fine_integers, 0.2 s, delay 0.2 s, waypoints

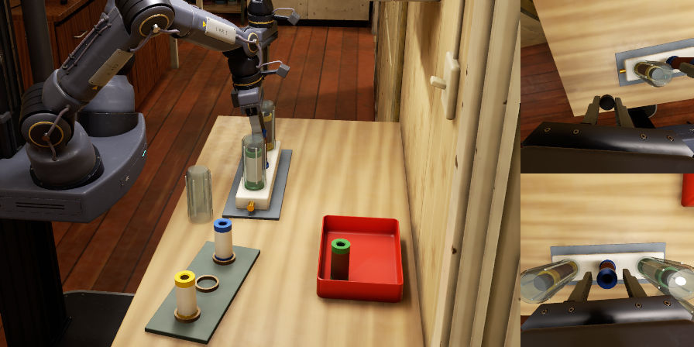R 481 22 135, 19 1 -98, 6 -100 0, 56. L 458 247 211, 0 0 -100, -26 -97 0, 26. Base. Camera 700 -1549 839, -12 88 -46, 99 13 -1
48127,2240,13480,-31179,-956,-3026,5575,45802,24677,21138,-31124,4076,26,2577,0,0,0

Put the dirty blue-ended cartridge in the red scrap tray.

48115,2200,12308,-31179,-1022,-3018,5575,45815,24720,21084,-31181,4093,41,0,10,-5,-1
